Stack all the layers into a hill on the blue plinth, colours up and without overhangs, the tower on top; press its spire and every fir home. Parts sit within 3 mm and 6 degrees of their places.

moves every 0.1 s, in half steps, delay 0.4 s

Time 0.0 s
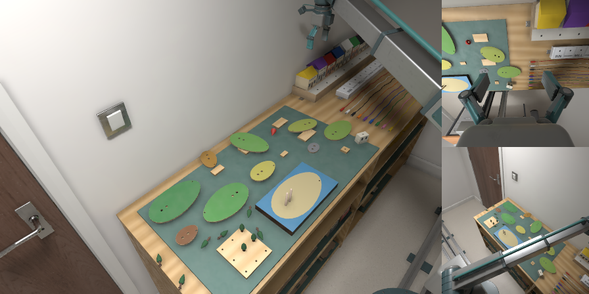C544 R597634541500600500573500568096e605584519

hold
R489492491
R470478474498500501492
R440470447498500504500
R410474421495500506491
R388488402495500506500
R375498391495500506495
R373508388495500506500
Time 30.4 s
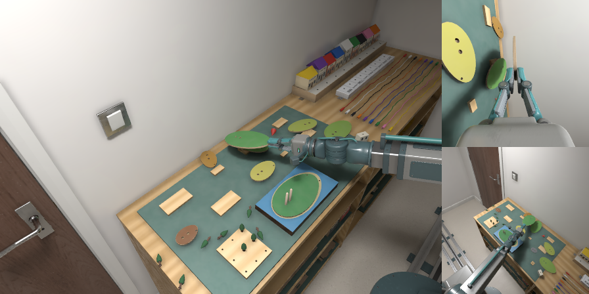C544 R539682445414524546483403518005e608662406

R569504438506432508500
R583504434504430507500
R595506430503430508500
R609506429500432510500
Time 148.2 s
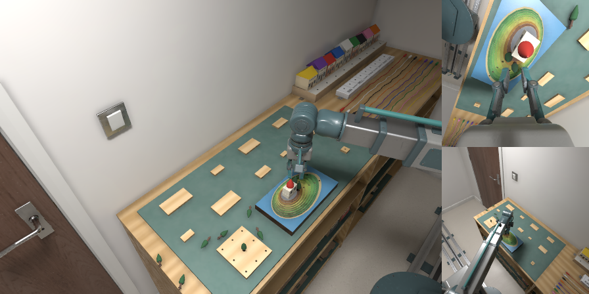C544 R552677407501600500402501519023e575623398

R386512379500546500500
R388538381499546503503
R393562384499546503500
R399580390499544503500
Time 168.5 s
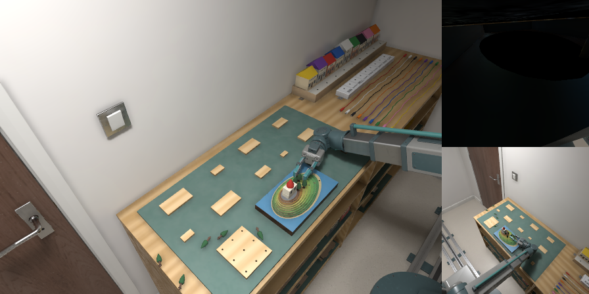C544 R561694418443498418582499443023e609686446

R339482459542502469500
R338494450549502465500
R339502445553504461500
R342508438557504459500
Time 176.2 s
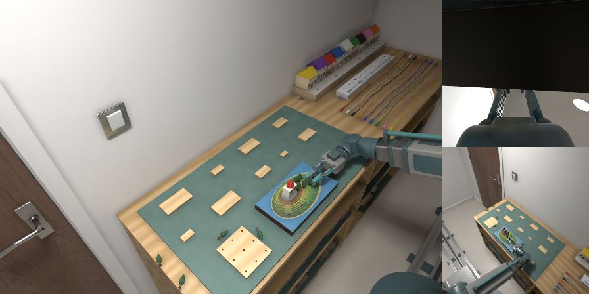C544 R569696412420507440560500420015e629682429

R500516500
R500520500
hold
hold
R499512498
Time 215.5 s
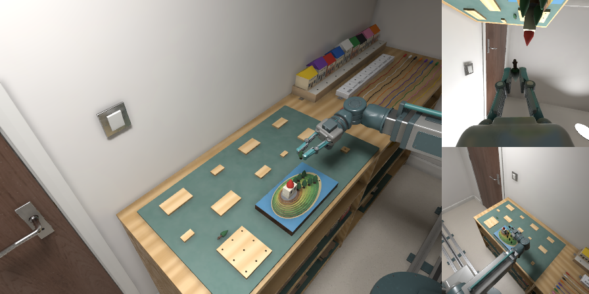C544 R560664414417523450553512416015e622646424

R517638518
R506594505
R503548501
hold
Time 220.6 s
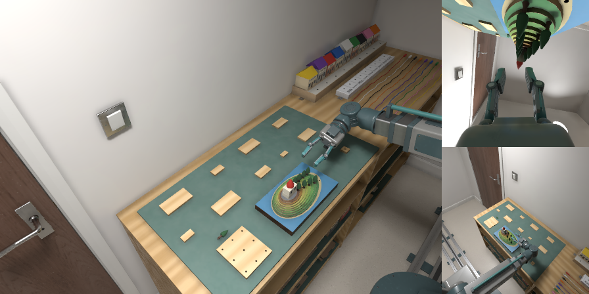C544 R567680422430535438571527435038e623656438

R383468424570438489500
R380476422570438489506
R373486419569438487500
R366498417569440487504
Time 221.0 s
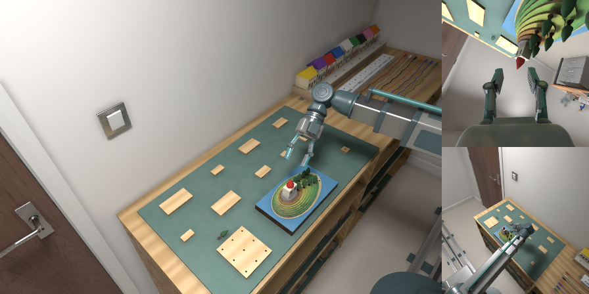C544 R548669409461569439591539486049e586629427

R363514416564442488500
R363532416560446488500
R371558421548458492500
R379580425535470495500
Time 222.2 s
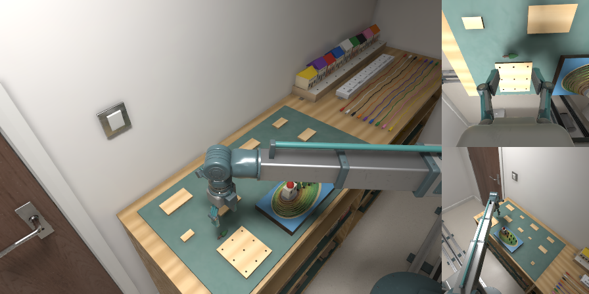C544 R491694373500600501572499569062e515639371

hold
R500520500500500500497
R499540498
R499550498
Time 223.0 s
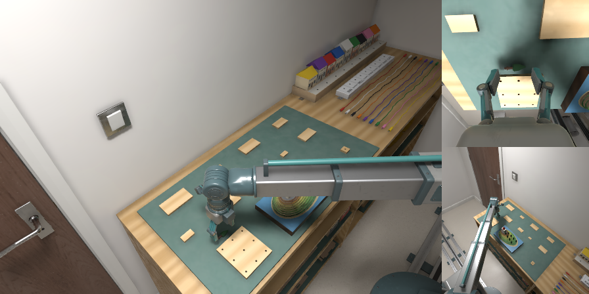C544 R490706373500600500572500569061e515648370

hold
R500500500498500501477
hold
hold
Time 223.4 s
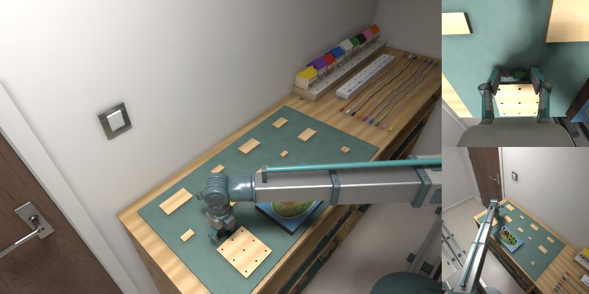C544 R490712373500600500572500569059e515653370

hold
hold
hold
hold
hold
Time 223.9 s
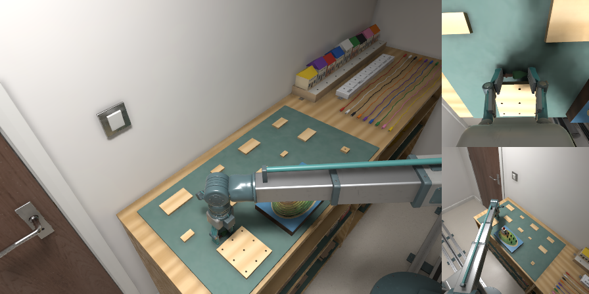C544 R490712373499600500572501569046e515653371

hold
hold
R505474511
R510454525
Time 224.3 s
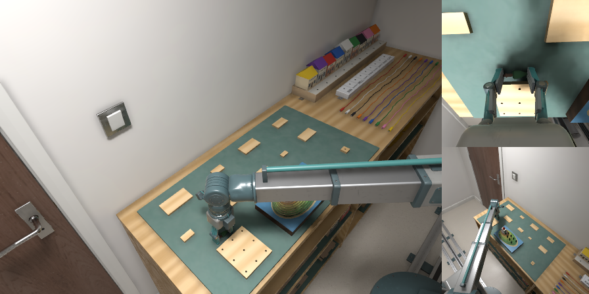C544 R490712373499600500572501569045e515653371

R519468543501500497500
R523500552
R518520541
hold
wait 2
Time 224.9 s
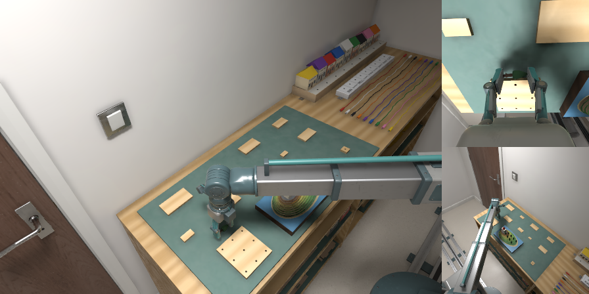C544 R491706376500600500572500569045e516648374

hold
R500512500
R500520500501500502500
R500520500
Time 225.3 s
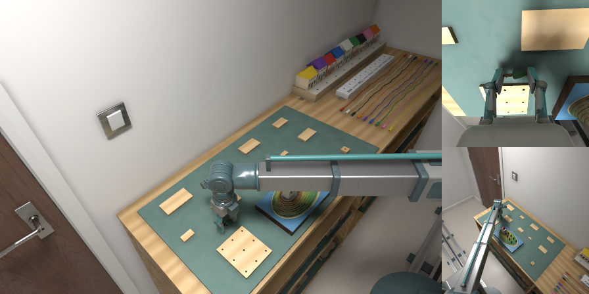C544 R494709381501600500572500569045e518650378

hold
hold
hold
R499502498500500500513
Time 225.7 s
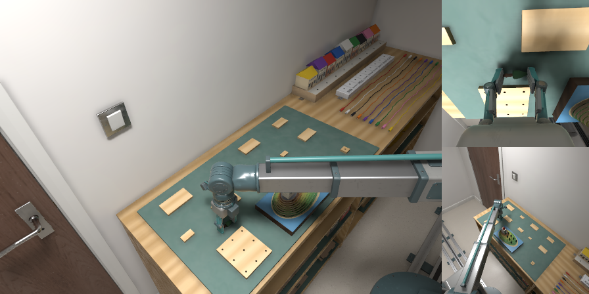C544 R493711381500600500572500569045e518652378

hold
hold
R500500500
hold
hold
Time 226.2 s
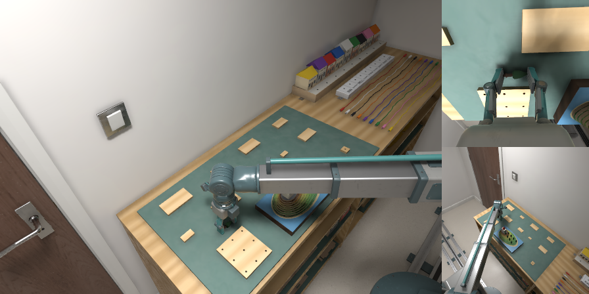C544 R493712381500600501572500569048e518653378

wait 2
R500476500498494501500
R501454502499482503492
R501444502500458507500
R502452503500434510486
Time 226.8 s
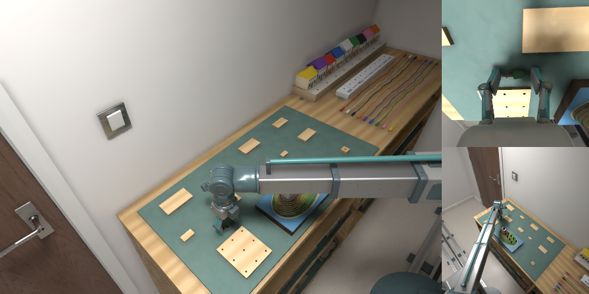C544 R493712381500600501572500569059e518653378

R502468503501418512500
R502478503500412514490
R502486503500410514500
R502492503500410514494
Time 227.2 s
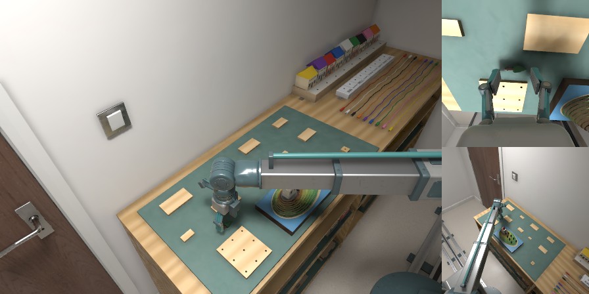C544 R494704381497600500557502582049e520646378

R502496503500408514500
R502498503500408514497
R504502502500408514500
R503506501502412513500
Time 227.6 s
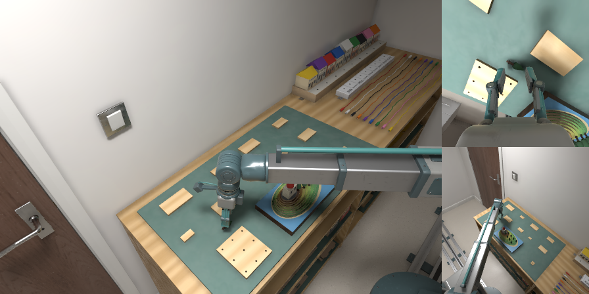C544 R494701382489599496508505600034e525644380

R503516501501424512500
R501520502501438509500
R501518502499462506500
R500508500499480503500
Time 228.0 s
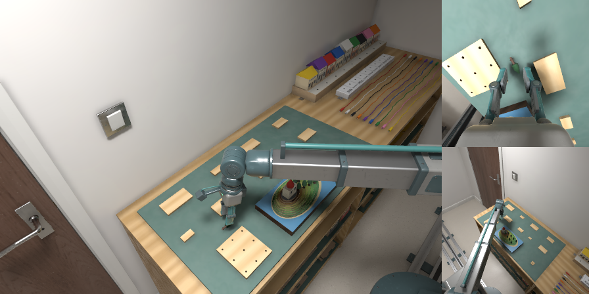C544 R494701382485598490461503592031e527644383

hold
hold
hold
R499518498501500502497
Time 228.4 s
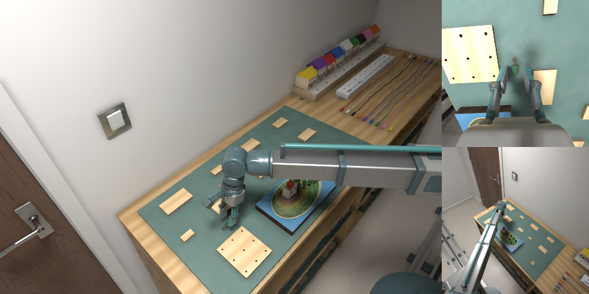C544 R495704382485598485432501573031e528647386

R499534498501498502500
R498542497
R497536499
R497522499
hold
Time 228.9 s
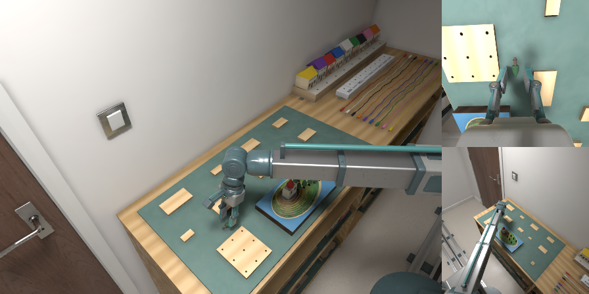C544 R495705382484598485431500573031e528649386

R500504500
hold
R500500500498500501472
R500500500
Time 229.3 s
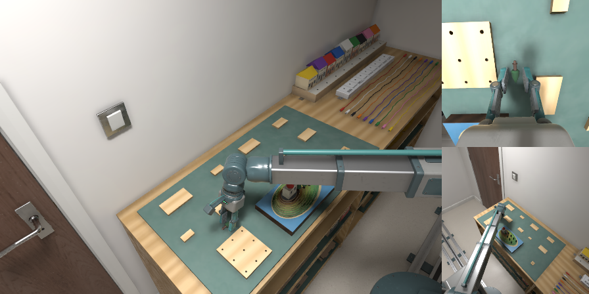C544 R494711382484598485431500572028e528653386

hold
hold
hold
hold
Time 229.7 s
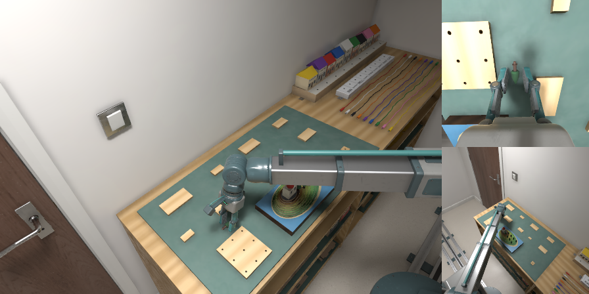C544 R494711382484597485431500572025e528653386

hold
hold
hold
hold
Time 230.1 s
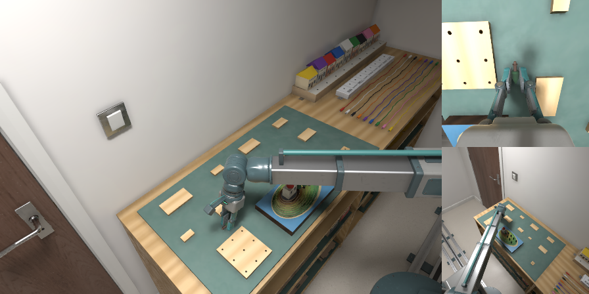C544 R494711382484597485431500572015e528653386

R500472500
R504442502499504498500
R516406509489520498500
R531388518476538497500
R544392533464556498500
R553408546457568498500
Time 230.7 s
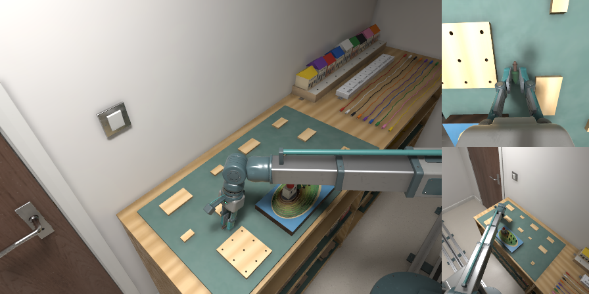C544 R494709382484597485431500572015e528653386

R557430556453574498500
R559446562451576499500
R564458563450576498500
R570466561449574493500
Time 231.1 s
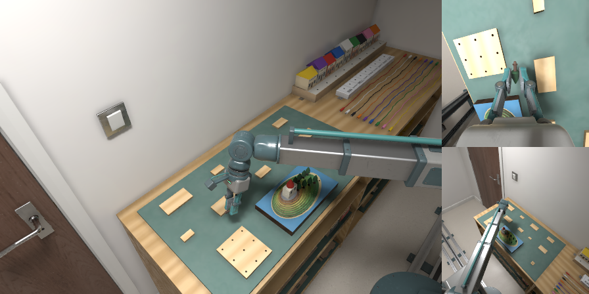C544 R499691386480595476449511585015e533639392

R579474555446572488500
R584480552444570485500
R589484549442566482500
R591486545439564481500
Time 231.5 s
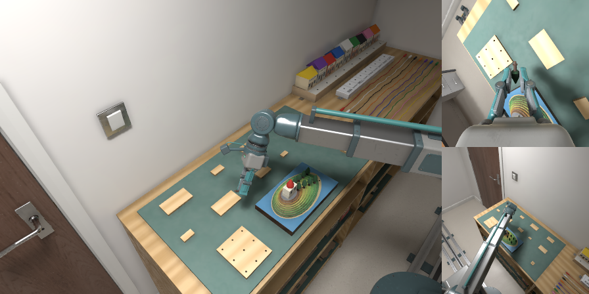C544 R510682396467586461490538592015e550634407

R593488541438562479500
R596492539437560478500
R595494537435558479500
R593496534434556477500
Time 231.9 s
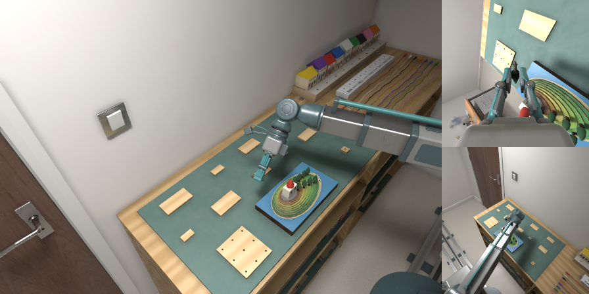C544 R526678406454572449534568566015e574637422

R591500530431554477500
R590504526430552475500
R586506524429548473500
R583508519428546472500
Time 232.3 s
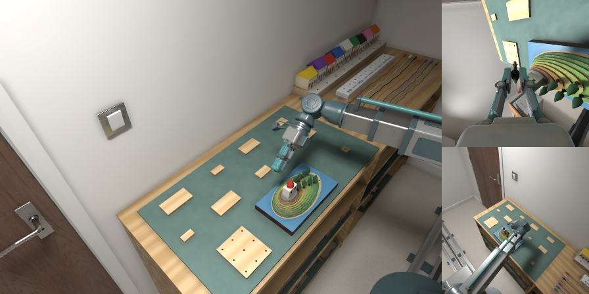C544 R541677411444560443556578526015e590641428

R579514517428544472500
R576518516427542470500
R573526518425540471500
R572534521423538475500
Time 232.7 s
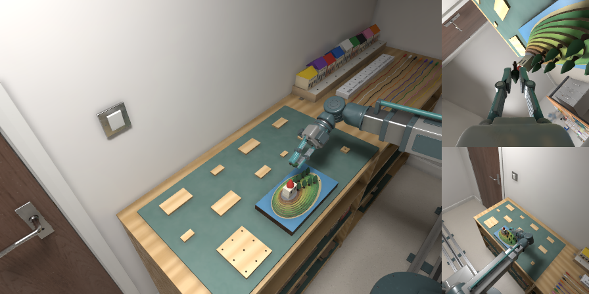C544 R558677416432542440568567469015e614651433

R568556526423536480500
R567578527430534482500
R554594519451524488500
R541594504473514492500
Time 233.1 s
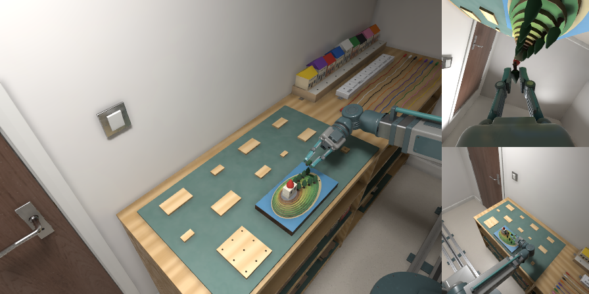C544 R570681419423527442564532430015e629661433

R524568496489506495500
R511536495
hold
hold
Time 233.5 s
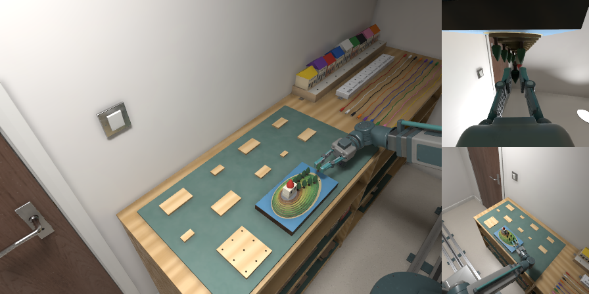C544 R580693422416514448553503415015e639674433

hold
R499506498501500502500
R499512498502500503500
R500516500
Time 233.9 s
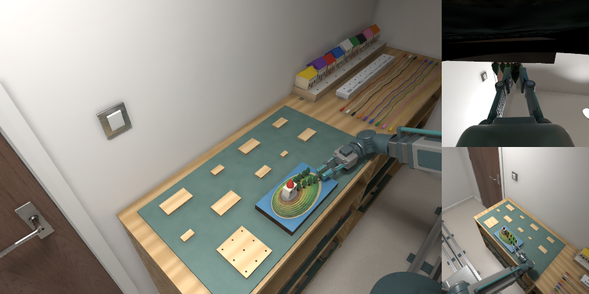C544 R582700422415514449551500414015e642681432

R500514500
R500514500
R500512500
R500510500
hold
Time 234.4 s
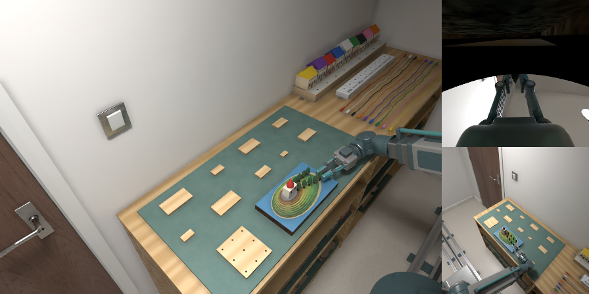C544 R582702422415514449551501414015e642683432

hold
R500508500
R500512500
R500516500
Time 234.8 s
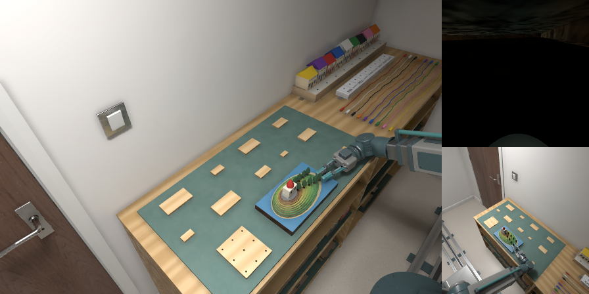C544 R582704422415514449551501414015e642684432

R500518500
R500518500
hold
R500512500
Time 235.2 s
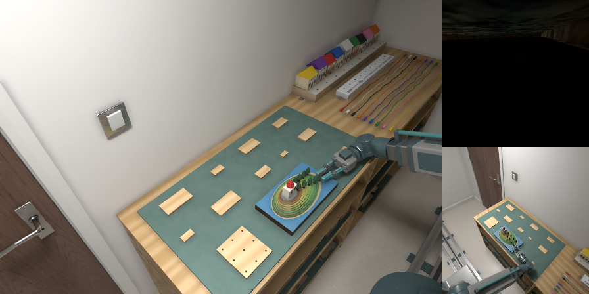C544 R582704422415512449551502414015e642685432

R500506500
R500504500
R500504500502498496500
hold
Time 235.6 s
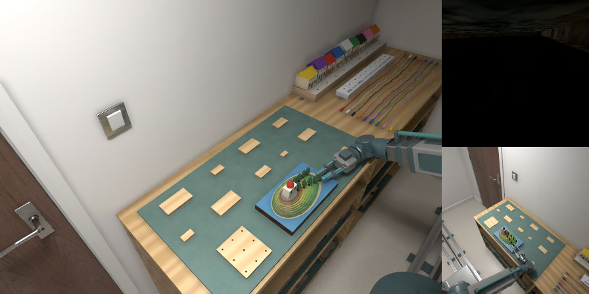C544 R582704422414511449551502414015e642686432

hold
hold
R500502500
hold
hold
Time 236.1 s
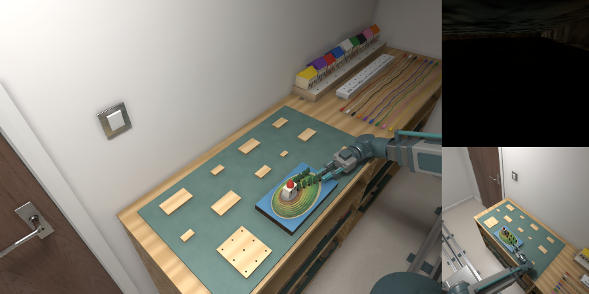C544 R582704422415513449551501414015e642685432

hold
hold
R500500500
hold
hold
hold
hold
R500498500
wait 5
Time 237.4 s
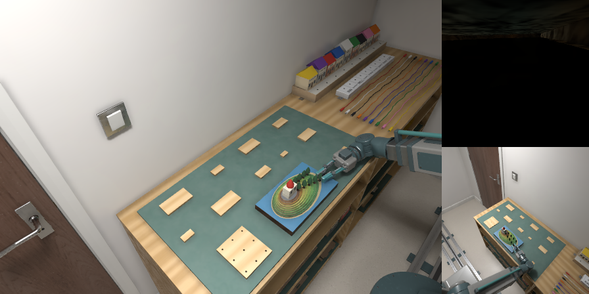C544 R582704422415513449552502414015e642685432

R500500500500500500510
R500500500500500500508
hold
hold
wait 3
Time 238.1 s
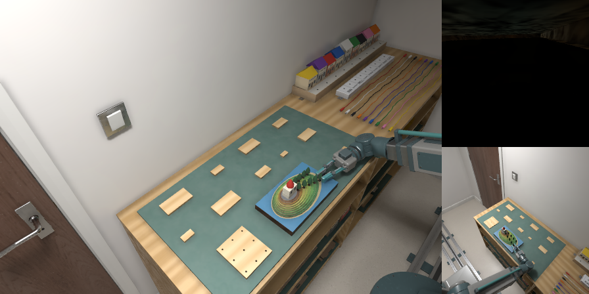C544 R582704422415513449552502414021e642685432

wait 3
R521486513
R541472525500500500506
R560462539
R567462542500500500528
R565468543
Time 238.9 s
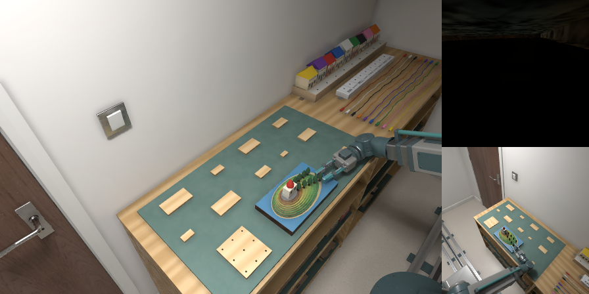C544 R582704422415514449552502414023e642684432

R560472539500500500540
R555474538
R552474535500500500537
R551476533
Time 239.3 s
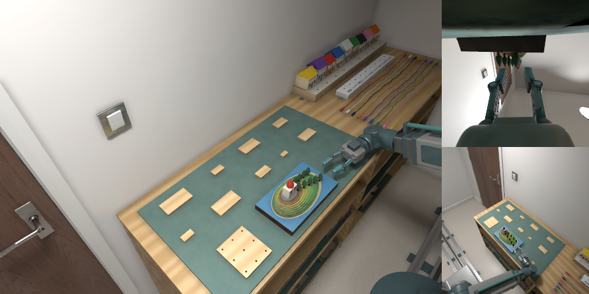C544 R593697429415514449552502414046e651679437

R547478531
R532484522
hold
R505498504
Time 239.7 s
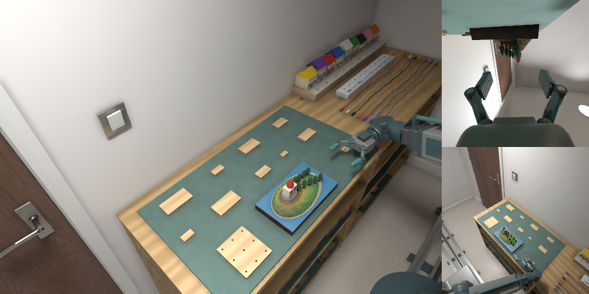C544 R601693434415514449552502414093e657676441

hold
hold
hold
hold
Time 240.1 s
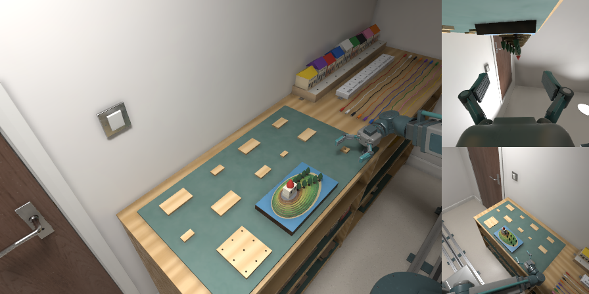C544 R607691437415514449552502414096e662674444

hold
hold
hold
hold
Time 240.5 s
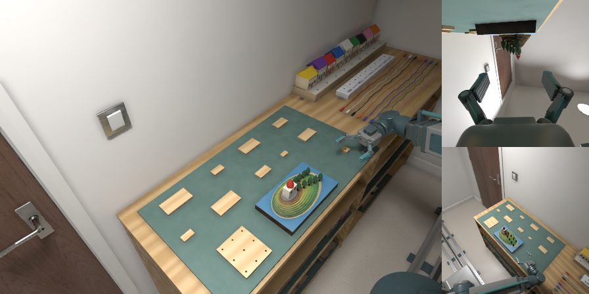C544 R607691438415514449552502414096e662674444

hold
hold
hold
hold
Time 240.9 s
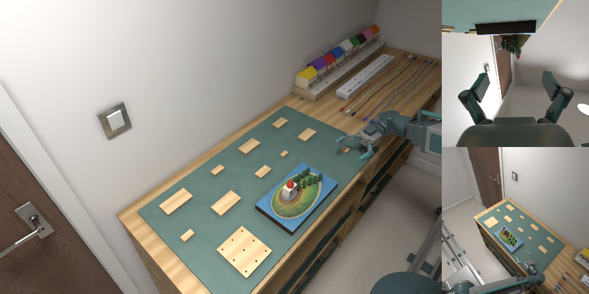C544 R607691438415514449552502414096e662674444

done
